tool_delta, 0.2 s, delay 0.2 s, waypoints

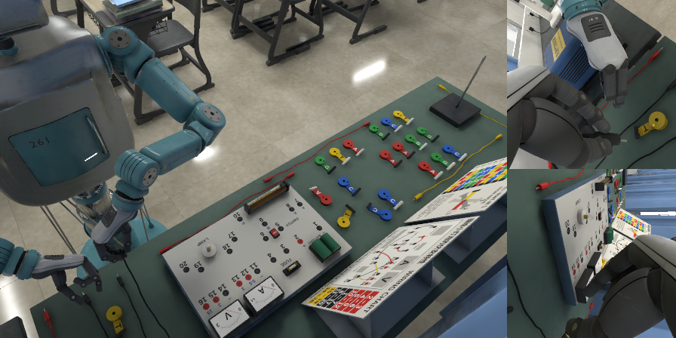R -385 861 330, 46 73 -50, 77 -4 64, 18, tips 15 24 125, 15 69 126, 7 44 74. L -300 777 397, 13 98 -15, 75 1 66, 5, tips 16 -36 124, 24 -55 126, 6 -56 125. Base. Camera 1026, 1 77 64, 100 -1 0

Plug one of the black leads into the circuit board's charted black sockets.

R482506496504503504501t500500500i500500500m500500500 L564502419499486500495t501489497i499505498m500505498 B500501500
